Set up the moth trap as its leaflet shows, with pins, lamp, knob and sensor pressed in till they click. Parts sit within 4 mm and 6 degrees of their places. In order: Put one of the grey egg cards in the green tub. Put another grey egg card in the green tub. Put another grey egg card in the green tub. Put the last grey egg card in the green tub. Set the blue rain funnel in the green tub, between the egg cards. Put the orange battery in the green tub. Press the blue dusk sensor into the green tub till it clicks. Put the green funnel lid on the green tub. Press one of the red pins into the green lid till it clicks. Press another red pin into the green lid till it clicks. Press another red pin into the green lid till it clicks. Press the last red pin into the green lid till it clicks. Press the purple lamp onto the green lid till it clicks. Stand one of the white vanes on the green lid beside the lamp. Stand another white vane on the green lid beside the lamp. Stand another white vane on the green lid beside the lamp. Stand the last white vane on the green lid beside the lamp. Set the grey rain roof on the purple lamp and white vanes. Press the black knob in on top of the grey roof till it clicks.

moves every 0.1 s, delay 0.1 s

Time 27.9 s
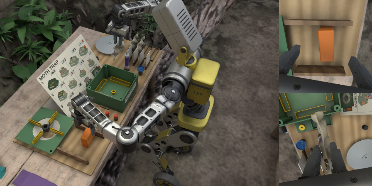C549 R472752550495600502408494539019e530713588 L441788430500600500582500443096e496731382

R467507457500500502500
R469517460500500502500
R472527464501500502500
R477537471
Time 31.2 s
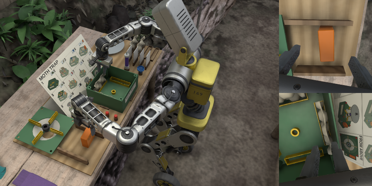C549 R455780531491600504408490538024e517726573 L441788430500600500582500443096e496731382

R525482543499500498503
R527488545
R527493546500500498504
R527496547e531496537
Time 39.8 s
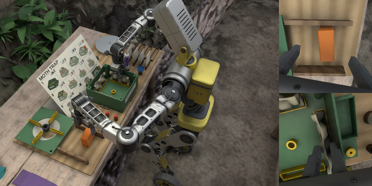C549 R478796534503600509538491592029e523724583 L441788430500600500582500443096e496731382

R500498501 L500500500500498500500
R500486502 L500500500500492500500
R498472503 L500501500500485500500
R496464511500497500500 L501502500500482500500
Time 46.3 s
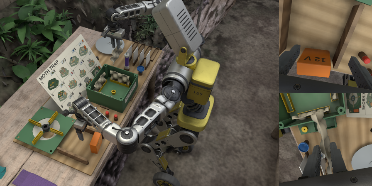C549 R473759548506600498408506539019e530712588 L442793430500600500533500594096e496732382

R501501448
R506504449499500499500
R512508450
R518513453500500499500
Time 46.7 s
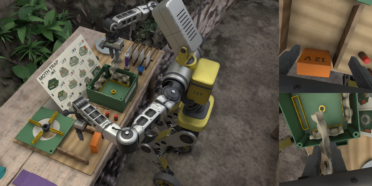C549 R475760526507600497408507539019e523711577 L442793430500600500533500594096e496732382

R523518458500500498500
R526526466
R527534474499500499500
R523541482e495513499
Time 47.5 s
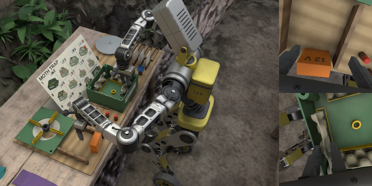C549 R490787506509600497408510539019e517721572 L442793430500600500533500594096e496731382

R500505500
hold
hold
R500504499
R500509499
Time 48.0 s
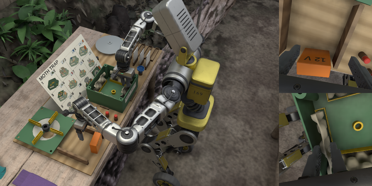C549 R490789506509600497408510539019e517722571 L442793430500600500533500594096e496731382

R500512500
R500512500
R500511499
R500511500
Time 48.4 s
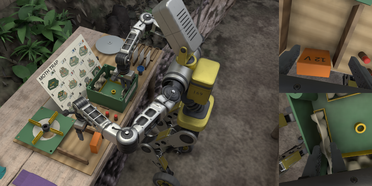C549 R490795506509600497408510539019e516724571 L442793430500600500533500594096e496731382

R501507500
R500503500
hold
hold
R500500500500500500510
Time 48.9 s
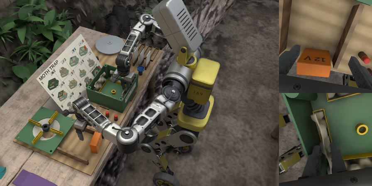C549 R490796506509600497408510539019e516725571 L442793430500600500533500594096e496731382

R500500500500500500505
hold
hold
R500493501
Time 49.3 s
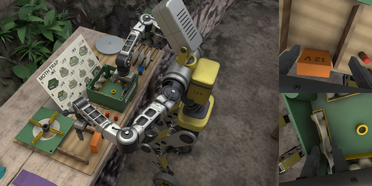C549 R490796506509600497408510539024e516725571 L442793430500600500533500594096e496732382

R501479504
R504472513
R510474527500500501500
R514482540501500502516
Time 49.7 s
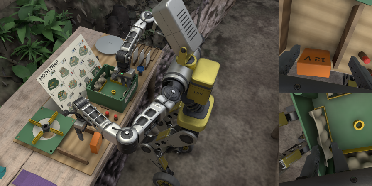C549 R491788510509600497408509539024e520720577 L442793430500600501533500594096e496732382

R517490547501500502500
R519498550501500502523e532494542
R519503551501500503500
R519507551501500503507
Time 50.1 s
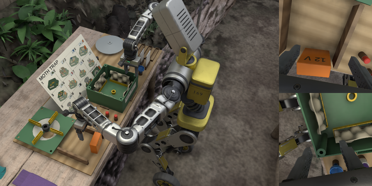C549 R500784530505600498408505539061e535717596 L442793430500600501533499594096e496732382

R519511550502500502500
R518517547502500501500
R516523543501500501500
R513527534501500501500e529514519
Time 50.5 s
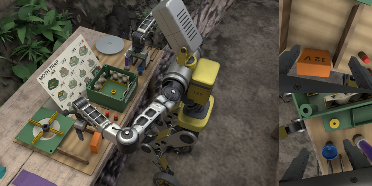C549 R508790551501600499408501539068e553723609 L442793430500600501533499594096e496732382

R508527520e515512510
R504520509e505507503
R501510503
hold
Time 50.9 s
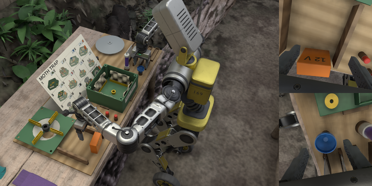C549 R512800559500600500408500539068e557726612 L442793430500600500533500594096e496732382

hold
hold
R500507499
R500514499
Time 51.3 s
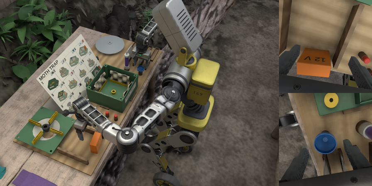C549 R512800559500600500408500539068e557727612 L442793430500600500533500594096e496732382

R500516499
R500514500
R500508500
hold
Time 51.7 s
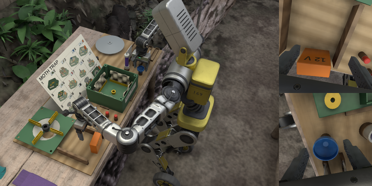C549 R512807559501600500408500539068e555729611 L442793430500600500533500594096e496732382

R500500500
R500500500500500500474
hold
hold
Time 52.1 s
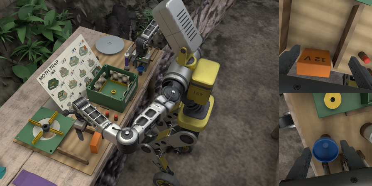C549 R512807559500600500408500539047e555729611 L442793430500600500533500594096e496732382

hold
R500498500 L502500499
R500485500 L513500492499497497500
R499470499 L524500484498494495500
R496458496 L528499481499494495500
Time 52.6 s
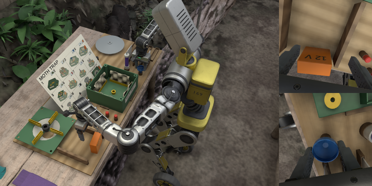C549 R511802559500600500408500539047e557727612 L446793427503600499530500595096e500733379

R492453492500500500500 L524499483499495495500
R486454484e487476489 L514500491499497496500
R479460476e476475481 L505501497
R473470469e468480475
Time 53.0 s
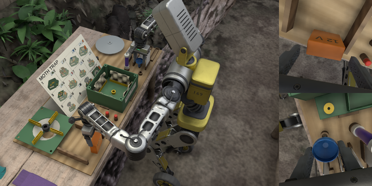C549 R507783554500600500408500539047e551717607 L454792421508600498524500597096e505735376

R469480464e463487470
R466489462e462491466
R465497460
R465503460
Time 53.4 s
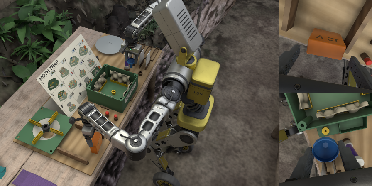C549 R492775538501600500408501539047e534713593 L454793421509600498524500597096e505735376

R465509461
R467516463
R469524466
R475534473
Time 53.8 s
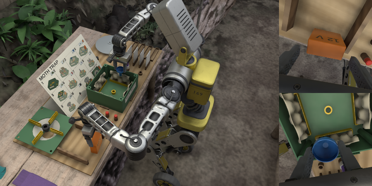C549 R477780522501600500408501539047e520717576 L454793421509600498524500597096e505735376

R481542480
R489539489
R495530496
R498516500
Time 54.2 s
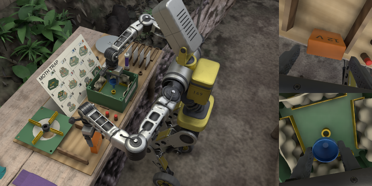C549 R470796514501600500408501539047e515727568 L454793421509600498524500597096e505735376

R500506501
hold
hold
R500505500
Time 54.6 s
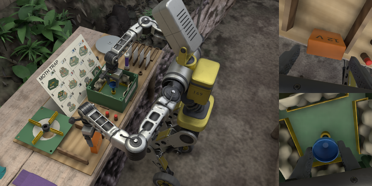C549 R470798515500600500408500539047e515727568 L454793421509600498524500597096e505735376

R500509500
R500511500
R500510500
R501511500
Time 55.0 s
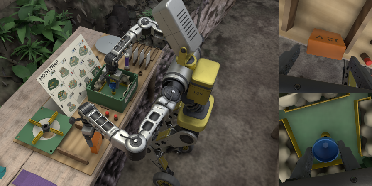C549 R470802515500600500408500539047e515730568 L454793421509600498524500597096e505735376

R501511500
R500507500
hold
hold
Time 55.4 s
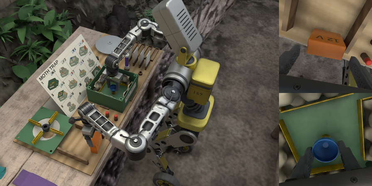C549 R470805514500600500408500539047e515731568 L454793421509600498524500597096e505735376

L500510500
L500520500
L499522500
L499519501
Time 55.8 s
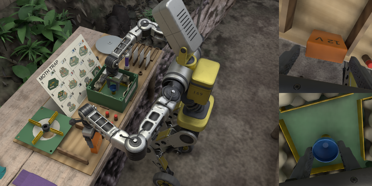C549 R470805514500600500408500539047e515731568 L454798421509600498524500597096e504735376

L500511500
hold
L500500500
R500501500500499500511 L500500501500500500474
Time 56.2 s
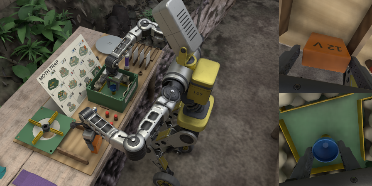C549 R470805514500600500408500539047e515731568 L454802421509600498524500597096e504736377

hold
R500501500500500500500 L500500500
hold
R500498500 L500498500
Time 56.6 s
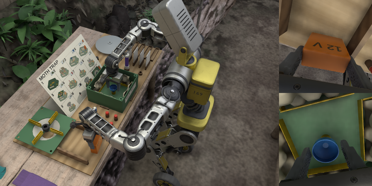C549 R470806514500600500408500538058e515731568 L454802421509600498524500597080e504736377

R500486502 L500485501
R502472507 L500469504
R507467520 L502458510
R511468533500501500500e516478531 L503453518500502501500
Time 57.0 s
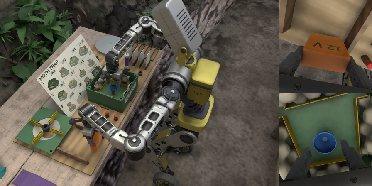C549 R472796518500600500408500538058e517726573 L454791423509600498524500597080e504735377

R514473542e521479536 L503455528500508501500
R516478546 L504461536500514500500e480483513
R516482548 L505470542501517500500e477480517
R516484548500500500497 L506476544501517501500e477480519
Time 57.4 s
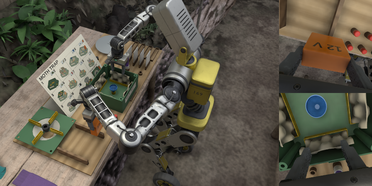C549 R479786538500600500408500539058e528718589 L457775438508600497541499591080e496728382

R517486549 L507482544501518501500e476481523
R517486549 L506486545501518501500
R517488549 L506489545501518501500
R517488550 L506490545500518501500
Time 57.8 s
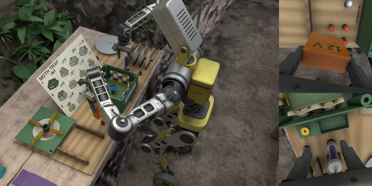C549 R487780559499600500408499539055e544717603 L460769457505600496564499577080e486720393

R517489550 L506490544500517500500
R517490550 L506490544500517500500
R517490550 L506491544501518501500e483485536
R517490550 L506491545501518501500e485485538
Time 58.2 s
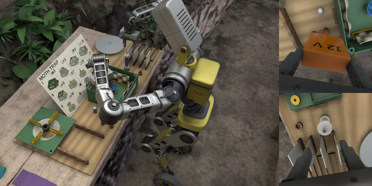C549 R495775580499600500408499539055e560719612 L463765477503600495582500557080e477714409

R517490550 L506490544500518500500e486487540
R516490549 L506490544500518500500e488490541
R517491549 L506490544500518501500e491491542
R516492548 L506491545500518501500e493493543
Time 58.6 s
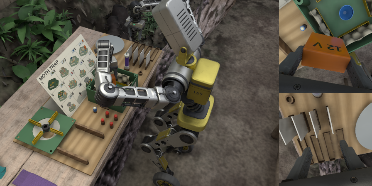C549 R503771602500600500408500539055e574721616 L466761496502600494595500532080e473709427

R513496540 L506490545500518500500e496493544
R510499529 L506491544500517500500
R506500515 L506491544500517500500
L506491544500518500500
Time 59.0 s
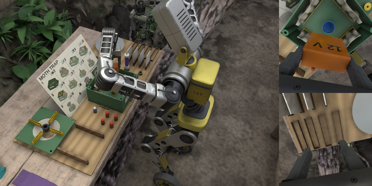C549 R508770615500600500408500539055e580722616 L470758516500600493600500506080e472707447

L506494544500518500500
L506498544499518501500
L506505544499518501500
L506513543500517500500
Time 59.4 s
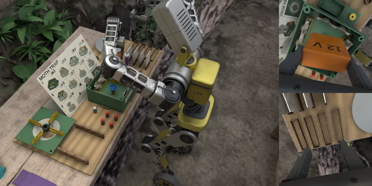C549 R508770615500600500408500539055e580722616 L473757535498600492598500478080e477709467

L505526539500515500500
L503536533500512500500
L502544523
L501547514500502501500
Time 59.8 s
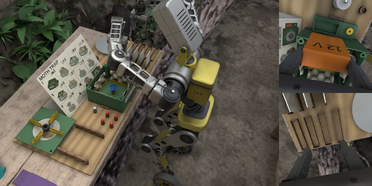C549 R508770615500600500408500539055e580722616 L476772549497600492592499461080e481718482

L501540507500500501500
R500500500 L501529502
L499514500
hold
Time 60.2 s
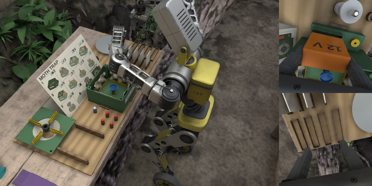C549 R508770615500600500408500539055e580722616 L476786551497600492592500461080e481725484

L500499500
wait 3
L500498499
hold
hold
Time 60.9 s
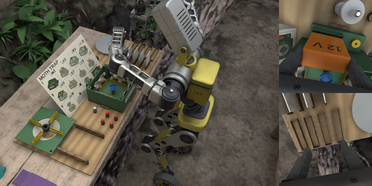C549 R508770615500600500408500539055e580722616 L476786551496600492592500461080e481725484

hold
L500504500
L500510499
L500513499
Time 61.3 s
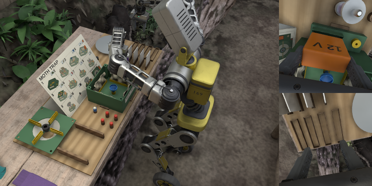C549 R508770615500600500408500539055e580722616 L476788551497600492592500461080e480726484

L500512500
L500513500
L500513500499500500500
L500507500
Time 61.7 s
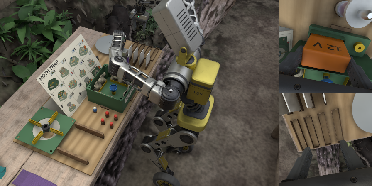C549 R508770615500600500408500539055e580722616 L476794551497600492592500461080e480729484

hold
hold
L500500499500500500512
hold
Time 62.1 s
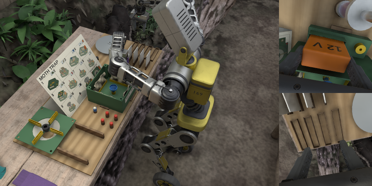C549 R508770615500600500408500539055e580722616 L476795551497600492592500461092e480730484

hold
hold
L501493500
L501480500
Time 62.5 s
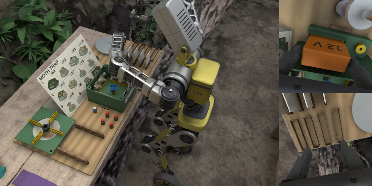C549 R508770615500600500408500539055e580722616 L476794551497600492592500461092e480729484

L496474491
L490479475500502499500
L485487461501503499500e481487460
L483493455502504499500e481488452
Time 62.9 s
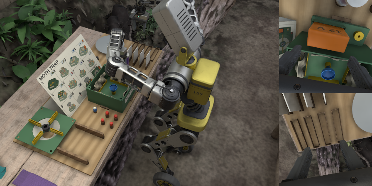C549 R508770615500600500408500539055e580722616 L472785542497600492591500459092e475723474

L482495453501505499487
L482497452501506499500
L482497452501505499483
L482497452501505499500
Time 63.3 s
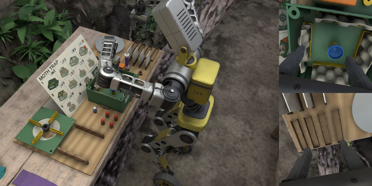C549 R508770615500600500408500539055e580722617 L463783521498600495588500452061e469721452

L482497453501505499482
L482497453502505499500
L482498452502506499495
L482500452501506499500
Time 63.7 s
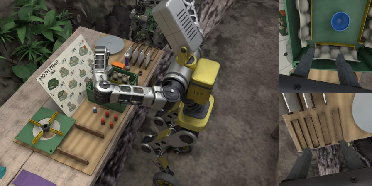C549 R508770615500600500408500539055e580722617 L455782500499600499583500445038e469722430

L483506455501505499500
L484516458501504499500e510508465
L487528465500503499500
L491538475500502500500
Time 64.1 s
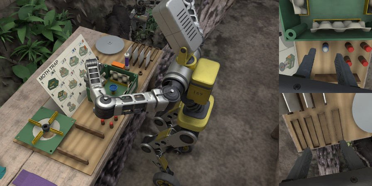C549 R508770615500600500408500539055e580722617 L447789482500600500580500439038e472726415

L494540486
L497533493
L499521498
L500509499
